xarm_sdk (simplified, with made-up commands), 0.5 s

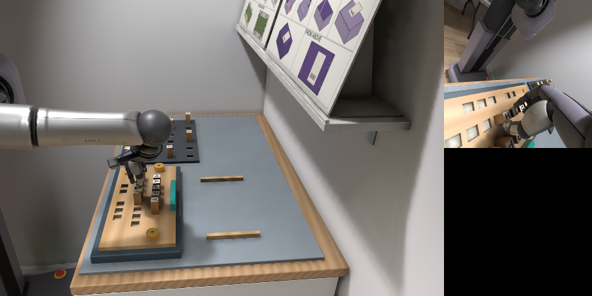R 404 -356 94, 0 0 -100, -30 95 0, 17, tips 13 19 104, 13 60 106, 6 36 62, -8 34 55. Base. Camera 389 -1061 552, 26 84 -47, 96 -28 3
arm.set_servo_cartesian([403.5, -356.0, 94.2, 179.9, 0.0, -162.3])
arm.set_gripper_position(175)
arm.move_thumb(12.6, 18.8, 104.4)
arm.move_index(13.1, 59.6, 105.6)
arm.move_middle(5.6, 36.5, 62.2)
arm.move_ring(-8.5, 33.9, 55.1)
base.move(0.0, 0.0, 0.0)

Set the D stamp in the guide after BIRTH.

arm.set_servo_cartesian([404.0, -327.6, 93.7, 179.9, -0.1, -191.3])
arm.set_gripper_position(173)
arm.move_thumb(12.7, 18.9, 104.4)
arm.move_middle(5.6, 36.5, 62.4)
arm.move_ring(-8.5, 34.2, 54.8)
